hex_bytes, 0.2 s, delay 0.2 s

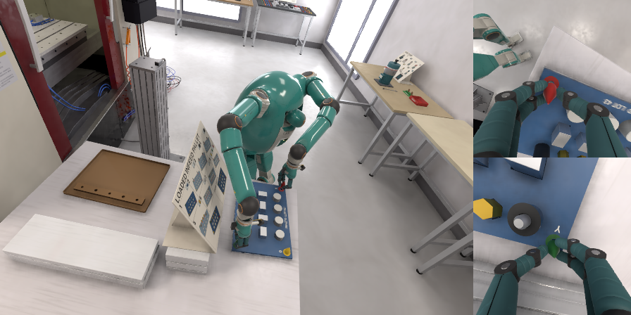R 149 911 509, 1 100 0, 27 -1 -96, 10, tips 0 -14 145, 12 13 147, -12 13 146. L 386 911 837, 0 100 1, 28 1 -96, 10, tips 0 13 145, 12 -15 146, -12 -12 146. Base. Camera 969, 10 67 74, 99 -15 0

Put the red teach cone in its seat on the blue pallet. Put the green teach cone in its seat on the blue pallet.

7F180E82B7C5866800FFF8007E380780081680480081A8047F080587982A7EF801FFF800800800800800800800800800800800800
